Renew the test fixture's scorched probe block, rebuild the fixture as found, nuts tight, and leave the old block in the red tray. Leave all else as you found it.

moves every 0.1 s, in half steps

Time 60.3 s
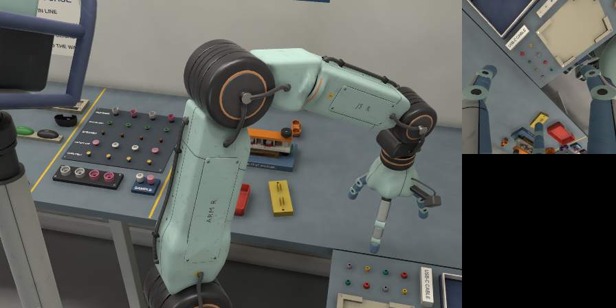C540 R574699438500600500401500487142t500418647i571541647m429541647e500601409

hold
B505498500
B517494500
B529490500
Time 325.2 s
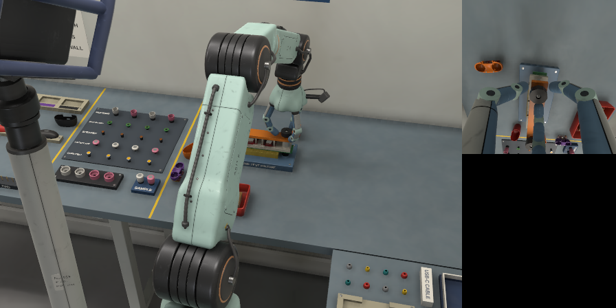C540 R534723537500600500442500419039t500472646i524514646m476514646e504626464

hold
hold
hold
R500500500500502500500t500510500i492495500m509495500
Rt500507498i491495497m509495497
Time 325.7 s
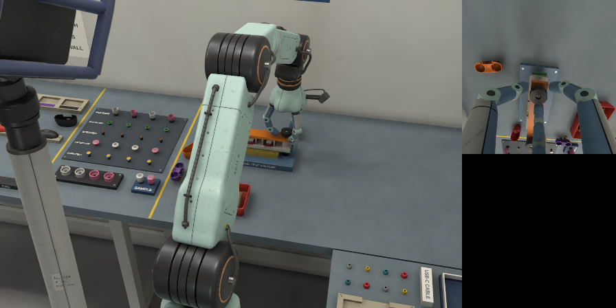C540 R534723537500600500441500419036t500474646i523513646m477513646e504626464

R500500500500504500500t500503500i497498500m503499500
R500500500500508500500i497498500m501500500
R500498500500516500500t500511496i488493494m513493494
R500498500500530500500t500523489i473485483m527484483
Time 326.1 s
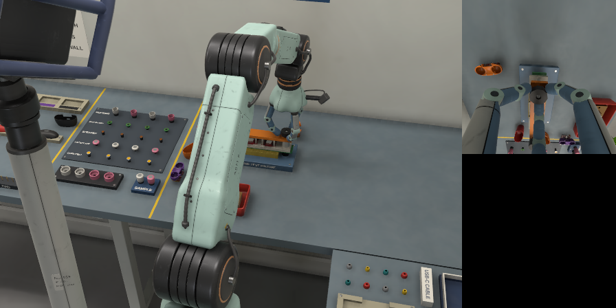C540 R534723537500600500436500423025t500478646i517510646m482511646e504626464

R500500500500562500500t500524487i471484479m529483479
R500500500500594500500t500520489i474486483m525484483
R500498500500608500500t500521489i473486482m526482482
R502498501500608500500t500524487i470484478m529480478
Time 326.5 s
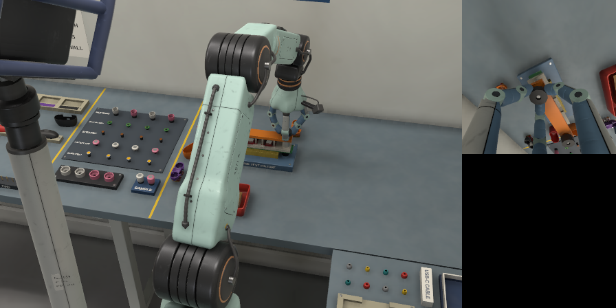C540 R534724537500600500403500475022t500480645i516508645m484511645e504626464

R502498501500608500500t500527484i467483474m532478474
R502498501500608500500t500528483i465482472m533477472
R502498501498610499500
R500498500498608499500
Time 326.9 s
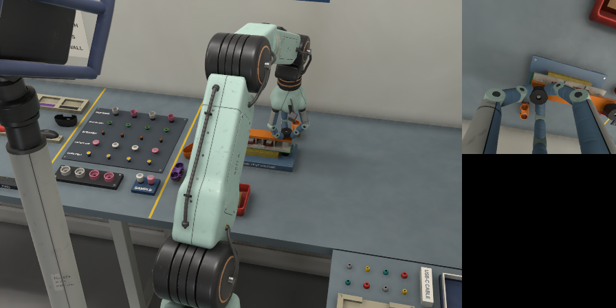C540 R534724537500600500416500555022t500481645i516509645m485511645e504626464

R500498500501610498500
R502498501501608498500
R502498499500608500500
R502498499500610500500
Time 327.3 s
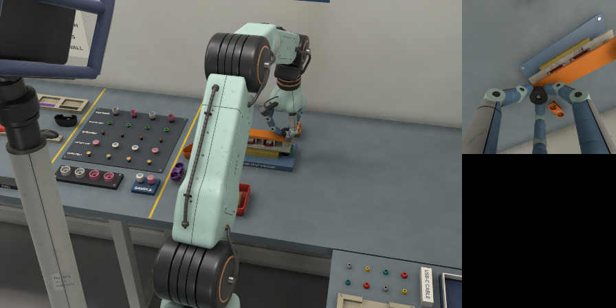C540 R534724538500600500484500599022t500481645i516508645m485511645e504626464

R502498499500608500500
R501498498500606500500
R501498498500598500500i464484472m531476472
R501498498500590500500
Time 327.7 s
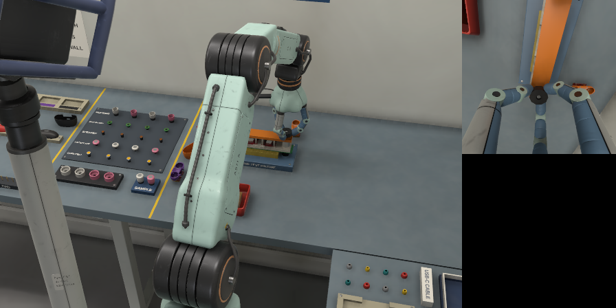C540 R534724538500600500559500581022t500481645i517507645m486512645e504626464

R501498498500580500500
R501498498500572500500i463485472m530474472
R501498498500566500500
R500498500500562500500
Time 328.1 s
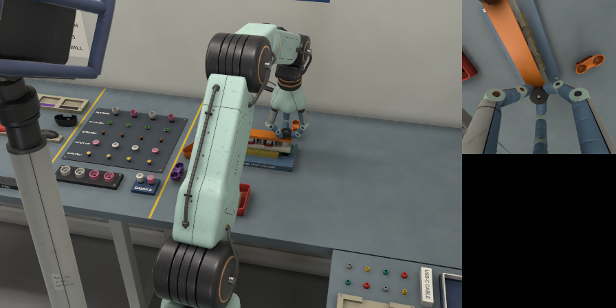C540 R534724538500600500593500537022t500481645i518506645m487513645e504626464

R500498500500558500500i462488472m528472473
R500498500501554498500i461490472m527471473
R500498500501552498500m526469473
R500498500500550500500t501528483i460491471m525469473
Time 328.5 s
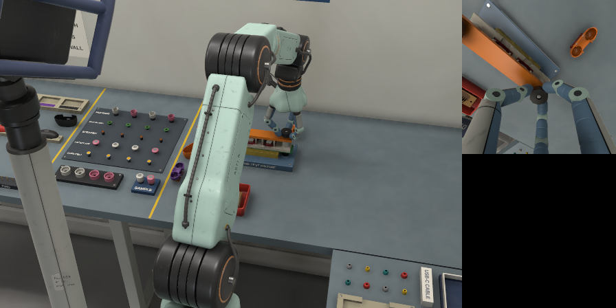C540 R534724537500600500600500497022t500481645i518505645m488514644e504626464

R500498500500548500500
R500498500500544500500t501528483i459493471m525467472
R500498500500542500500
R500498500500540500500t501528483i459495472m524465472
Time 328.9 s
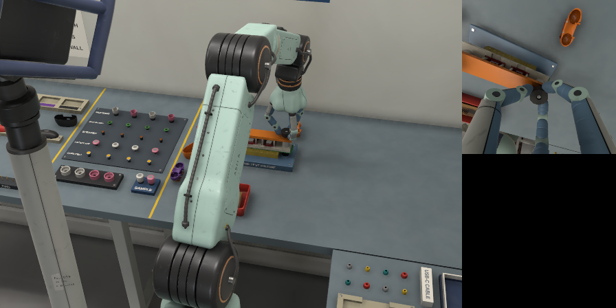C540 R534724538500600500594500465022t500481645i518504645m489515644e504626464

R500498500500526500500
Rt501528483i459496472m523464472
Rt501528483i458497472m522463471
Rt501528483m522462471
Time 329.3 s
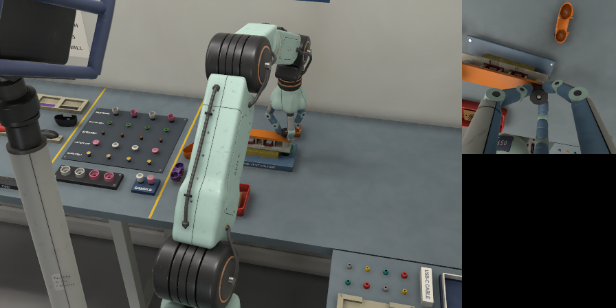C540 R534724538500600500590501456022t500481645i518504645m489515644e504626464

Rt502528483i458498472
Rt502528483m522461471
Rt502528483i458499472m521461471
R500496500t502528483i457500472m521460470
Rt502528483
Rt502528482i457500472m520459470
Rt502528482i457501472
Rt502528482
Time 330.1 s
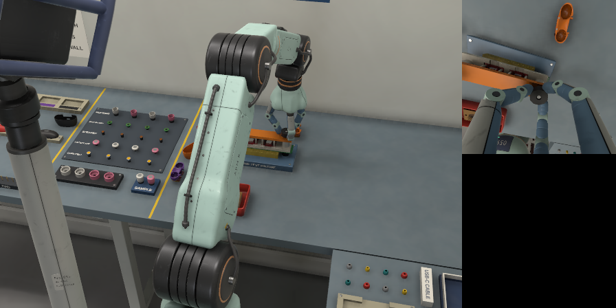C540 R534724538500600500590500456022t500481645i518505645m488515644e504626464

R501496498500498500500t501515493i473498487m519477484
R501496498500484500500t500500501i500499500m501500500
R501496498500476500500t500498500i502501500m499501500
R500498500500472500500t500496500i503502500m497502500
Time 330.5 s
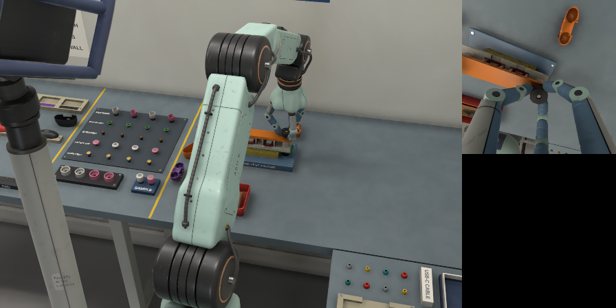C540 R534723537500600500594500467026t500479646i520505646m487516645e504626464

R500500500500478500500t500490500i508507500m489504500
R500500500498490499500t500488500i509510500m486503500
Rt500493501i506508501m488500501
R498500499500500500500
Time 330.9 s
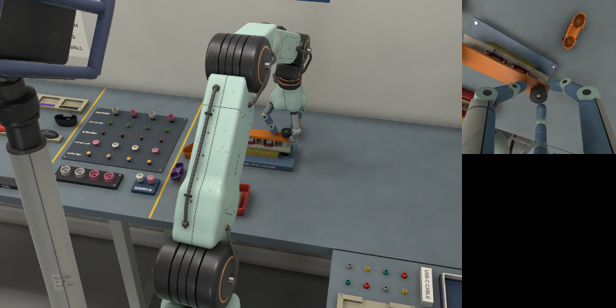C540 R534723538500600500597500477047t500468646i528514646m475518645e504626464

Ri500502501m497498501
hold
hold
hold
R502502501
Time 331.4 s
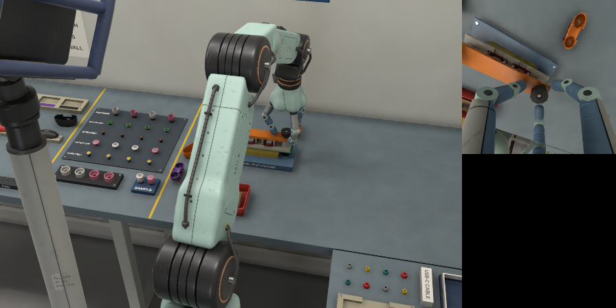C540 R534723537500600500597500477048t500468647i528516647m472517646e504626464

hold
R500502500
Rt500499500
hold
R500496500t500494500i505503500m495502500
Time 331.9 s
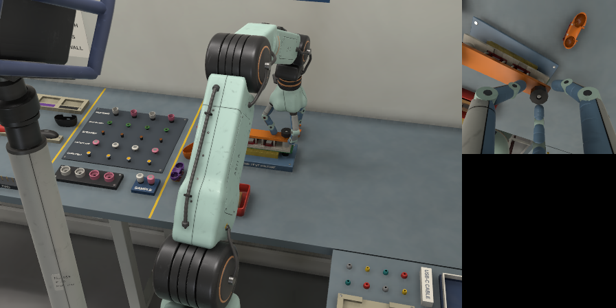C540 R534724537500600500597500477049t500467647i528516647m472517646e504626464

R500478500t500482500i515509500m485508500
R499458496500498500500t500472500i525515500m475514500
R490444475500484500500t500465500i531519500m469518500
R482436452500466500500t500469500i531518499m469518499
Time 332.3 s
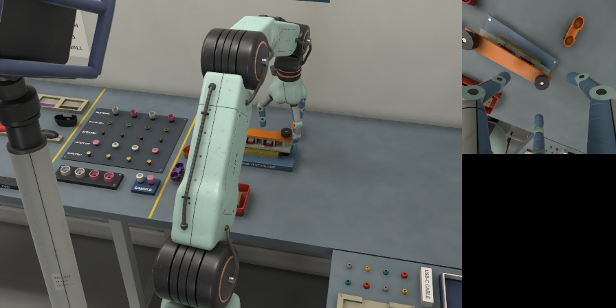C540 R532714534500600500599500486114t500434647i556532648m444532648e502622460

R475426431500444500500
R473424422500432500500t500489499m490506499
R471430422498438499500
R475446431498456501500
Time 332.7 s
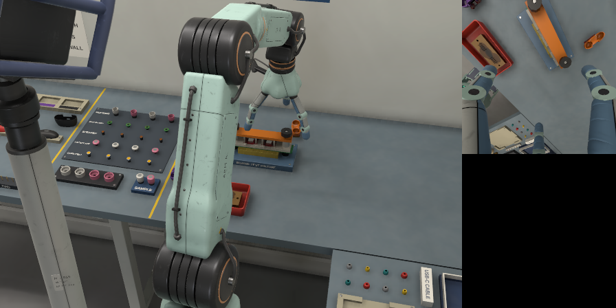C540 R527698517501600501595499530142t500418647i571541646m429541646e495608443

R484476459498476501500
R495502486
R499512502
R499512502
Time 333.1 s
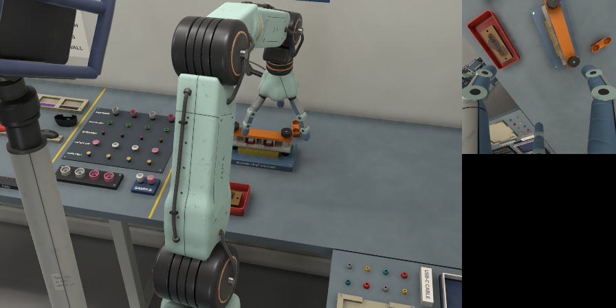C540 R525698514500600500593500536142t500418646i571541646m429541646e493606439

hold
hold
hold
hold
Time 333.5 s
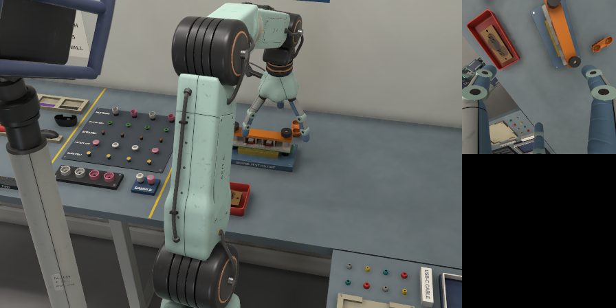C540 R525699514500600500593500536142t500418646i571541646m429541646e493606439

hold
hold
hold
hold
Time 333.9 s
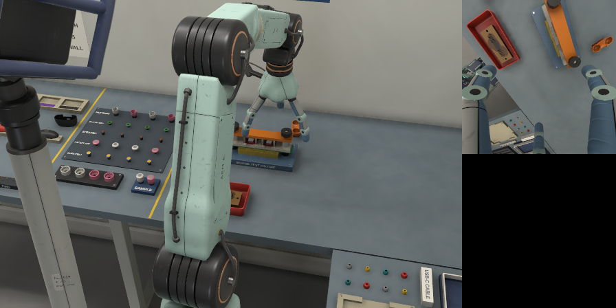C540 R525699514500600500593500536142t500418646i571541646m429541646e493606439

done
